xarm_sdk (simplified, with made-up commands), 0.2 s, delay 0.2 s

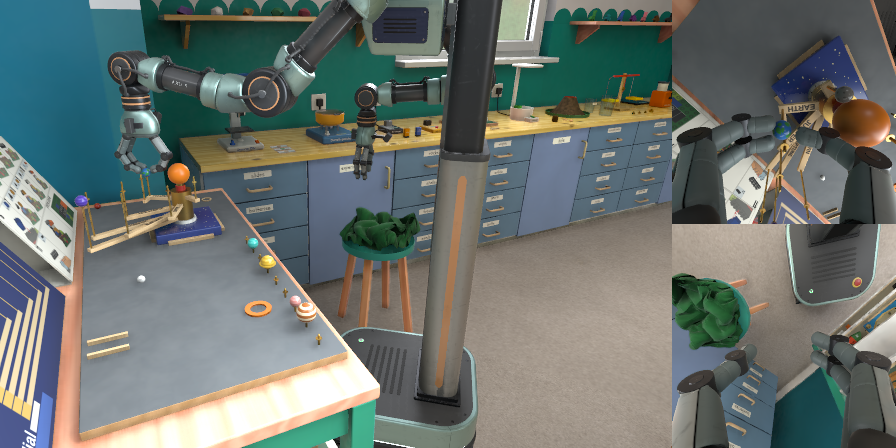R 175 -255 46, 0 -3 -100, 13 99 -3, 60, tips 0 -39 146, 12 38 146, -12 38 146. L 605 252 154, 0 0 -100, -100 1 0, 19, tips 0 20 128, 12 -16 129, -12 -17 129. Base. Camera -64 1181 477, 21 -90 -39, -97 -23 1
right.set_servo_cartesian([174.5, -254.6, 46.4, -178.1, 0.4, 172.7])
right.set_gripper_position(401)
right.move_thumb(0.0, -38.9, 145.5)
right.move_index(11.5, 37.7, 146.4)
right.move_middle(-11.5, 37.7, 146.4)
left.set_servo_cartesian([605.4, 252.0, 154.5, -179.9, 0.1, -90.6])
left.set_gripper_position(130)
left.move_thumb(0.0, 19.9, 128.0)
left.move_index(11.5, -16.2, 129.1)
left.move_middle(-11.5, -16.5, 129.4)
base.move(0.0, 0.0, 0.0)

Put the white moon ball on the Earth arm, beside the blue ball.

right.set_servo_cartesian([175.0, -254.6, 46.2, -178.1, 0.4, 172.7])
right.set_gripper_position(403)
right.move_thumb(0.0, -38.7, 145.6)
right.move_index(11.5, 38.3, 146.5)
right.move_middle(-11.5, 38.3, 146.5)
left.set_servo_cartesian([591.8, 279.2, 179.2, -180.0, 0.2, -88.3])
left.set_gripper_position(137)
left.move_thumb(0.0, 19.2, 129.6)
left.move_index(11.5, -18.7, 130.0)
left.move_middle(-11.5, -17.8, 130.2)
base.move(0.0, 0.1, 0.0)
